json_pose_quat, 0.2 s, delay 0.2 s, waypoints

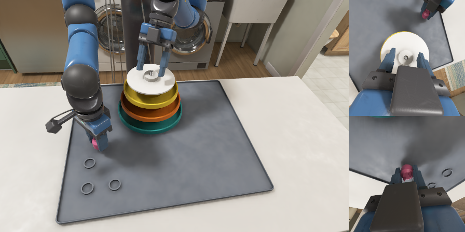R 566 -166 38, 1 0 -100, 76 65 0, 33. L 420 1 184, 44 -24 -87, -50 -87 -1, 60. Base. Camera 955 -62 567, -65 19 -73, 18 98 10
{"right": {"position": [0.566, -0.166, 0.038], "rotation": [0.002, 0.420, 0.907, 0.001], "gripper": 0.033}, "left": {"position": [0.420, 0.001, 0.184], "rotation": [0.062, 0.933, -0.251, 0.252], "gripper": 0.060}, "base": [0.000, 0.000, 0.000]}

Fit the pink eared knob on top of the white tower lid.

{"right": {"position": [0.566, -0.167, 0.083], "rotation": [-0.001, 0.425, 0.905, -0.001], "gripper": 0.000}, "left": {"position": [0.420, 0.001, 0.230]}}
